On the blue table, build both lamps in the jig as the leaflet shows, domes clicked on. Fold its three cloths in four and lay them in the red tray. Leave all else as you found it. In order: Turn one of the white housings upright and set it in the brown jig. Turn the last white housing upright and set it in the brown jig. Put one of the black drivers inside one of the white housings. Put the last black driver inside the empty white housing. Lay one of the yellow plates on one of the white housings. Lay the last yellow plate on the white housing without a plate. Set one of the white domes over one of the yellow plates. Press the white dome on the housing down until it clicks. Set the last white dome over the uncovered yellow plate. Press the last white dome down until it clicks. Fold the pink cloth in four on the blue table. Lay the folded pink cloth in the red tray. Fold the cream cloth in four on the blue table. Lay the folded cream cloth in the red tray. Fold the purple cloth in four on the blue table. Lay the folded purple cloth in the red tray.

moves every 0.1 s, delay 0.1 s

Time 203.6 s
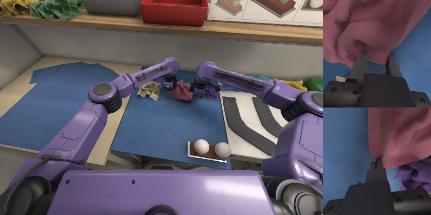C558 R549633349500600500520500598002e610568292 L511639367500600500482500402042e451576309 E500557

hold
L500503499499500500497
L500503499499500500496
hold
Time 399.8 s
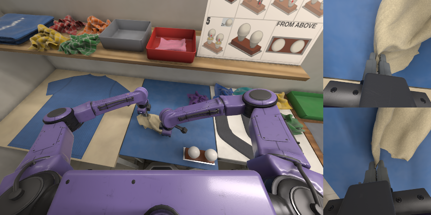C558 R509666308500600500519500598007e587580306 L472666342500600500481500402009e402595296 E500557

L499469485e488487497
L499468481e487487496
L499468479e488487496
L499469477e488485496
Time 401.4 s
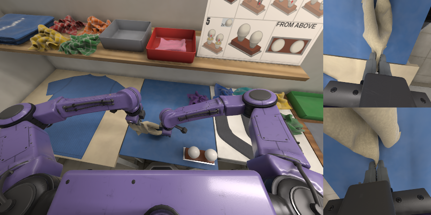C558 R509666308500600500519500598007e587580306 L469635312500600500481500402009e388579289 E500557

hold
hold
hold
hold
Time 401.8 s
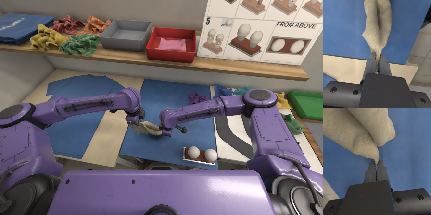C558 R509666308500600500519500598007e587580306 L469635312500600500481500402009e388579289 E500557

hold
hold
hold
hold
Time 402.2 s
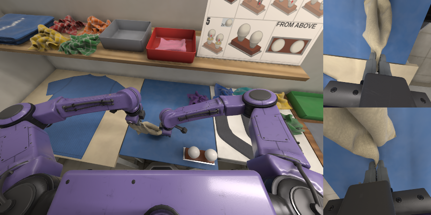C558 R509666308500600500519500598007e587580306 L469635312500600500481500402009e388579289 E500557

L500502503
L500506506
L501511511
L501515515
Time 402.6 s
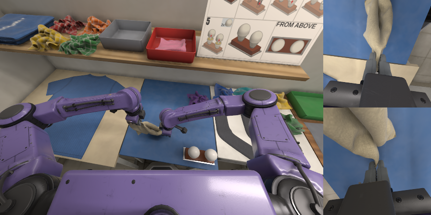C558 R509666308500600500519500598007e587580306 L469636313500600500481500402009e389580289 E500557

L501518519
L501520522
L501521524e508514504
L501521525e509516504
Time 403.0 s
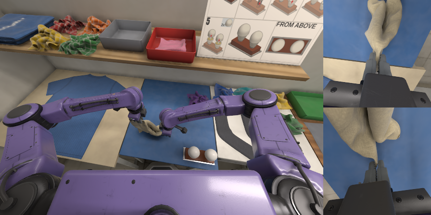C558 R509666308500600500519500598007e587580306 L470643320500600499481499402009e391584291 E500557

L502521526
L501520526
L501521525
L501522524
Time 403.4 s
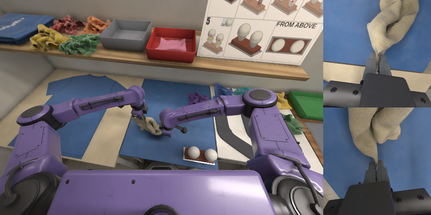C558 R509666308500600500519500598007e587580306 L470649328500600499481499402009e394587293 E500557

L502523522
L501524521
L501525520e512515503
L501527518
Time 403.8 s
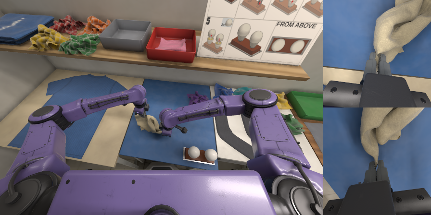C558 R509666308500600500519500598007e587580306 L470657336500600499481499402009e398591295 E500557

L501525516
L501522514
L501518510
L501513506
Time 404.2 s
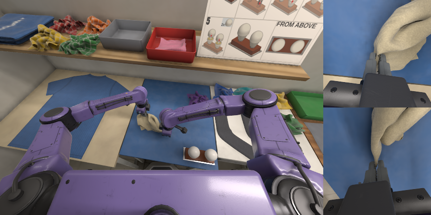C558 R509666308500600500519500598007e587580306 L471667342500600499481499402009e403596296 E500557

L500508503
hold
hold
hold
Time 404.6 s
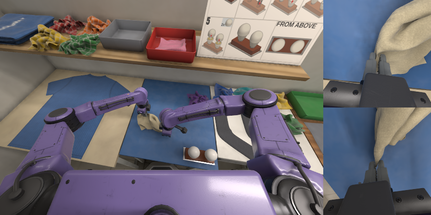C558 R509666308500600500519500598007e587580306 L471670344500600500481500402009e404597296 E500557

hold
L501499502500500500521
L501499505
L502498507
L501497507e504502501
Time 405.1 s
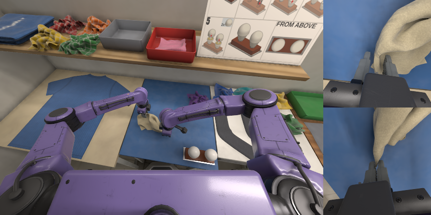C558 R509666308500600500519500598007e587580306 L471670345500600500481500402030e405597297 E500557

L501492505
L500487502
L500484499500498500500
L499485496500496500500
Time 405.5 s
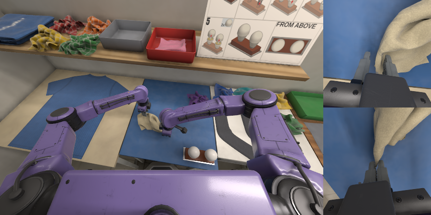C558 R509666308500600500519500598007e587580306 L471668346500600500481500402030e405597297 E500557

L498485493500492500500
L498484490500490500500
L497486486500487500500e489494496
L495490482500485500500e487497493
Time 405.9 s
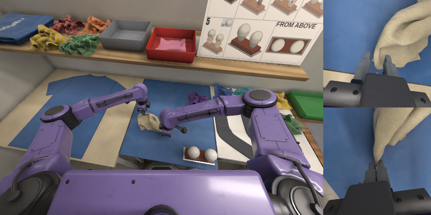C558 R509666307500600500519500598007e587580306 L471662344500600500489500401030e403593297 E500557

L495494478500483500500
L494496477500483500500
L494498476499483500500
L494499477499484500500
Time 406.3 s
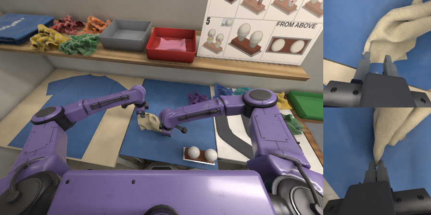C558 R509666308500600500519500598007e587580306 L469659336500600501511501401030e397591293 E500557

L494500478499484500500
L495501479500484500500
L495503481500483500500e491501492
L495505482500483500500e492503492
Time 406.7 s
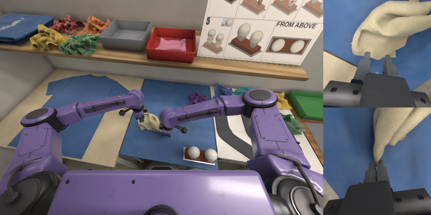C558 R509666308500600500519500598007e587580306 L467659329500600500528500404030e393590291 E500557

L496507483499483500500e493504492
L496507484499484500500
L497507485500485500500
L497506487500487500500
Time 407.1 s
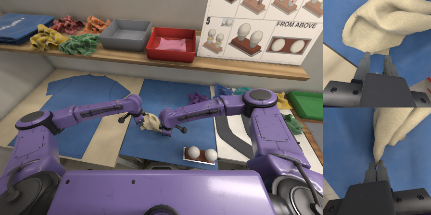C558 R509666308500600500519500598007e587580306 L465661323500600500549500413030e390591288 E500557

L497505489500490500500
L498503493500492500500
L499502496
hold
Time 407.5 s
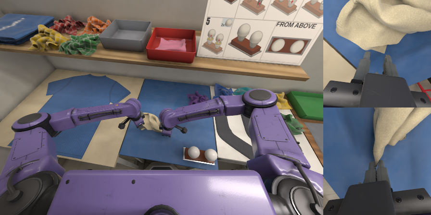C558 R509666308500600500519500598007e587580306 L465663319500600500560500420030e389591287 E500557

L500500499
hold
hold
L503507499500500501500
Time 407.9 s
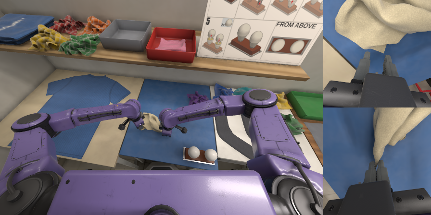C558 R509666308500600500519500598007e587580306 L465663319500600500561500420030e389591286 E500557

L506514498
L506519498501501501500e508512503
L503519499e505512500
L501516499e504510499
